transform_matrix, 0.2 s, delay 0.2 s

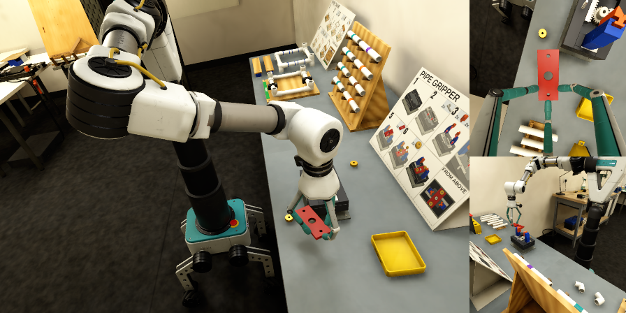R 371 -536 109, 0 0 -100, 97 -23 0, 37, tips 0 -28 199, 25 16 199, -14 9 197. Base. Camera 250 -1018 740, -7 80 -59, 98 -6 -19
matrix: 0.230 0.973 0.004 0.371 0.973 -0.230 0.003 -0.536 0.004 0.003 -1.000 0.109; gripper: 0.037; thumb: 0.000 -0.028 0.199; index: 0.025 0.016 0.199; middle: -0.014 0.009 0.197
base: 0.000 0.000 0.000

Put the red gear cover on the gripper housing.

matrix: -0.260 0.965 -0.048 0.416 0.964 0.262 0.048 -0.458 0.059 -0.034 -0.998 0.159; gripper: 0.023; thumb: 0.000 -0.014 0.196; index: 0.010 -0.001 0.193; middle: -0.007 0.004 0.194
